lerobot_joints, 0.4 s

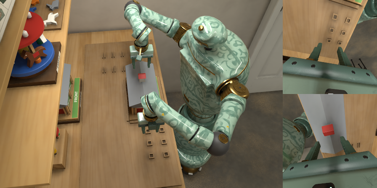R joints 129 34 -84 111 -104 124 -35, 402 -116 268, 1 1 -100, 95 -30 0, 65. L joints 114 43 -82 99 150 -132 0, 502 213 206, 1 1 -100, -96 29 -1, 50. Torso joints 261. Base. Camera 753 693 1193, -24 -55 -80, -92 40 0
{"right_j1.pos": 128.7, "right_j2.pos": 34.0, "right_j3.pos": -84.4, "right_j4.pos": 111.0, "right_j5.pos": -104.3, "right_j6.pos": 124.2, "right_j7.pos": -34.9, "right_grip.pos": 59, "left_j1.pos": 113.6, "left_j2.pos": 42.7, "left_j3.pos": -82.5, "left_j4.pos": 98.9, "left_j5.pos": 149.5, "left_j6.pos": -131.9, "left_j7.pos": -0.5, "left_grip.pos": 45, "t1.pos": 261.4, "forward.pos": 0.0, "left.pos": 0.0, "turn_left.pos": 0.0}

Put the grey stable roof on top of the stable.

{"right_j1.pos": 134.9, "right_j2.pos": 51.5, "right_j3.pos": -86.9, "right_j4.pos": 119.5, "right_j5.pos": -103.7, "right_j6.pos": 130.6, "right_j7.pos": -46.9, "right_grip.pos": 59, "left_j1.pos": 113.6, "left_j2.pos": 42.7, "left_j3.pos": -82.5, "left_j4.pos": 99.0, "left_j5.pos": 149.5, "left_j6.pos": -131.9, "left_j7.pos": -0.4, "left_grip.pos": 45, "t1.pos": 261.3, "forward.pos": 0.1, "left.pos": 0.0, "turn_left.pos": 0.0}
